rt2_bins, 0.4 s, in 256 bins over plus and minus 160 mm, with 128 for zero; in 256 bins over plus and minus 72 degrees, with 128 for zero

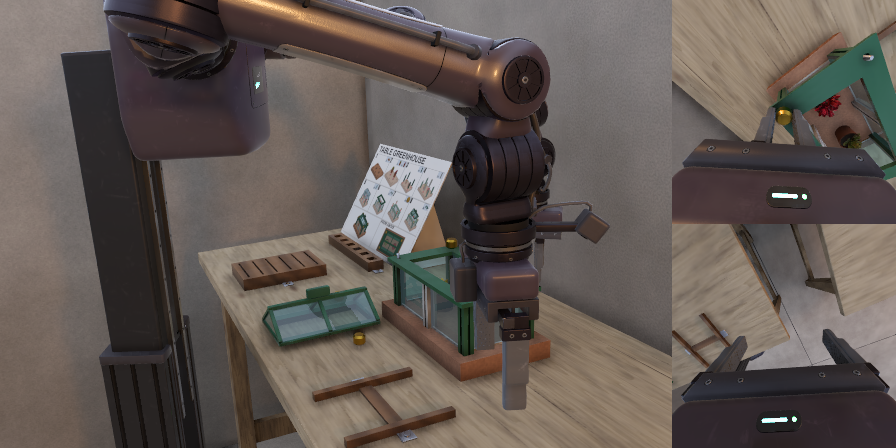R 427 -440 1072, 0 0 -100, 4 -100 0, 110. L 570 19 994, 0 0 -100, -95 32 0, 24. Base. Camera 308 -1023 1391, -6 96 -27, 100 4 -7

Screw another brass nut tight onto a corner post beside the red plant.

0 128 128 128 128 128 128 0 128 129 128 128 128 123 176 128 128 128
